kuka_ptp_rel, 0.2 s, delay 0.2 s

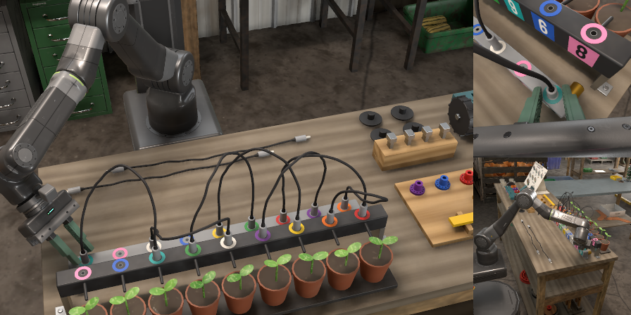R joints 34 48 52 43 76 -89, 654 -288 64, 48 47 -74, 71 -71 0, 29. Torso joints 279. Base. Camera 1504 -178 1056, -71 18 -68, 26 97 -1

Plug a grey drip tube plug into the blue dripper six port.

PTP_REL {A1 0.45, A2 -0.70, A3 -0.03, A4 -1.02, A5 0.70, A6 -0.10}
GRIP(29.6)
